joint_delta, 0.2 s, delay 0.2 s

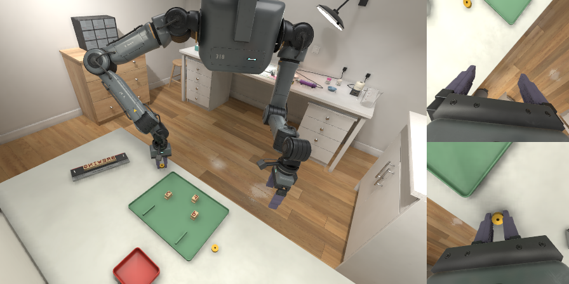R joints 30 66 -87 112 -44 -37 -76, 228 -320 812, 0 0 -100, 26 -97 0, 24. L joints 15 -6 -11 94 11 -104 80, 520 125 977, 8 -12 -99, -98 19 -10, 94. Torso joints 645. Base. Camera 973 -172 1580, -77 10 -63, 5 99 10

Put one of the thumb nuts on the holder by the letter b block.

R519562508557467517453497 L499500500500500500500500 B500500500
